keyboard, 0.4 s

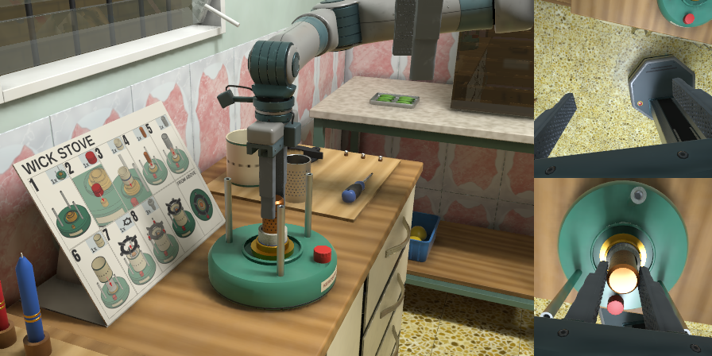R 11 460 987, 0 100 0, 37 0 93, 40. L 170 137 710, 0 100 0, 6 0 100, 128. Base. Camera 1455, 0 38 92, 100 0 0

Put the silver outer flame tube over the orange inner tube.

R> r8 z13
